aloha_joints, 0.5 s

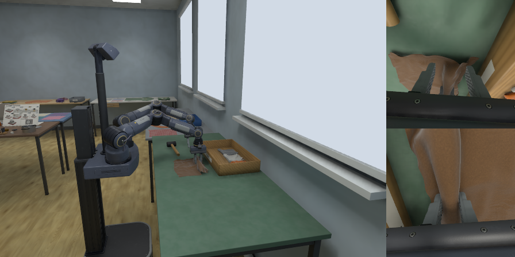R joints -43 93 -77 63 -113 -71 75, 596 -50 34, 0 0 -100, -100 -1 0, 26. L joints 29 66 51 71 -45 63 -68, 593 143 91, 1 -43 -90, 100 1 0, 50. Torso joints 594. Base. Camera 260 -1587 688, 19 95 -25, 98 -19 0
[0.512, 1.147, 0.888, 1.235, -0.792, 1.105, -1.183, 0.45, -0.753, 1.623, -1.350, 1.097, -1.968, -1.244, 1.311, 0.23, 0.594, 0.000, 0.000, 0.000]

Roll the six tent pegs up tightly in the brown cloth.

[0.512, 1.147, 0.888, 1.236, -0.792, 1.105, -1.182, 0.45, -0.777, 1.577, -1.373, 1.111, -1.996, -1.288, 1.314, 0.16, 0.594, 0.000, 0.000, 0.000]
